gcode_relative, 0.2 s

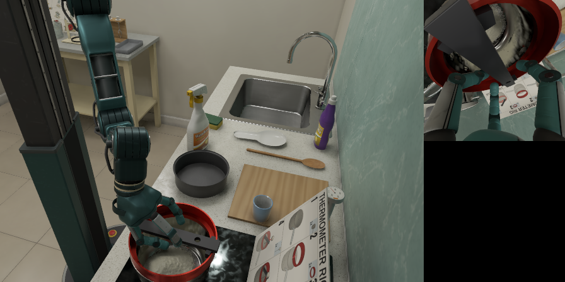R 313 -450 1061, 57 -14 -81, 81 26 52, 46, tips 0 -20 152, 47 27 152, -17 10 153. Base. Camera 366 -884 1641, 5 81 -58, 100 -4 4

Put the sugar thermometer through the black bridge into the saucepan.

G91 G1 X-3.4 Y-2.2 Z17.8 A0.0 B0.0 C0.0 S45.6
